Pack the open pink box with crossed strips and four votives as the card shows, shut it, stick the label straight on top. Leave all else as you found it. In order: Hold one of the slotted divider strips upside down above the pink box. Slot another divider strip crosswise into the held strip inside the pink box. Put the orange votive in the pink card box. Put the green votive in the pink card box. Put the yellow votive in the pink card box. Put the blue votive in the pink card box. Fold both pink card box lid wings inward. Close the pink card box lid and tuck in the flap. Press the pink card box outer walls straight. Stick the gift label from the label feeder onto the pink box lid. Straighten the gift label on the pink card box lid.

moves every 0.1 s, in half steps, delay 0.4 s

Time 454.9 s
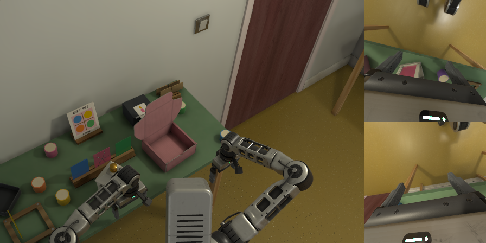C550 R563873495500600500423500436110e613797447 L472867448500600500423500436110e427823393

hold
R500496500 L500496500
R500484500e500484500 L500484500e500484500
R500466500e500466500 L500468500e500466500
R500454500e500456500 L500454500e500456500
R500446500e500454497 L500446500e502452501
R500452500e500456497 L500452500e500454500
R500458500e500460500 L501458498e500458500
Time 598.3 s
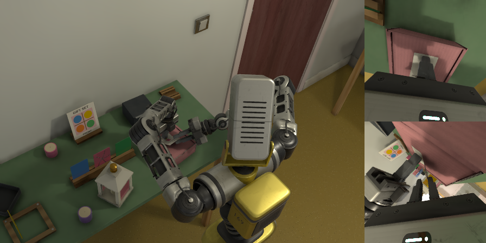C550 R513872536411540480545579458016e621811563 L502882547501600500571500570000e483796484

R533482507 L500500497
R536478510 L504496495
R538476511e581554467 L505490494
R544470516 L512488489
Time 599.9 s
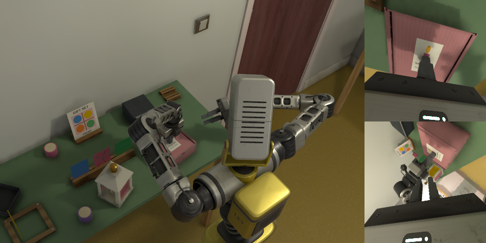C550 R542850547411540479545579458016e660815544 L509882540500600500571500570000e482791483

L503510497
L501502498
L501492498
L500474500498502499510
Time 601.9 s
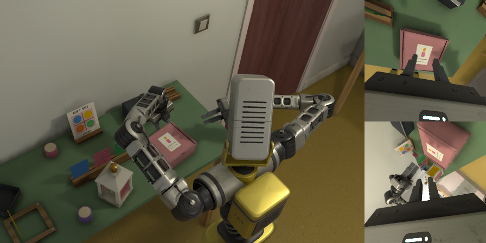C550 R542850547411540479545579458016e660815544 L499859545513598512570483569040e472785472

hold
hold
hold
hold
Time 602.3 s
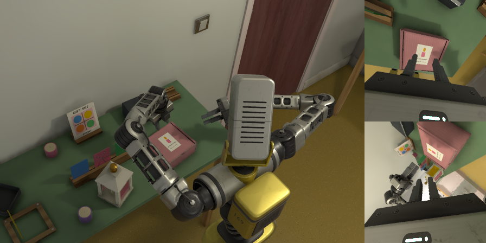C550 R541850547411540479545579458016e660815544 L499859545513599512570483569040e472785472

hold
hold
hold
hold
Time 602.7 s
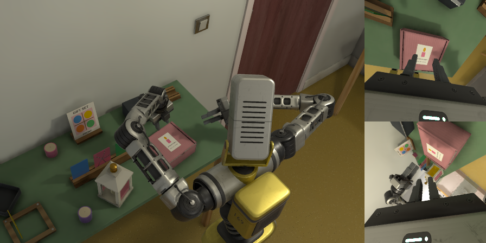C550 R541850547411540479545579458016e660815544 L499859545513599512570483569040e472785472

done
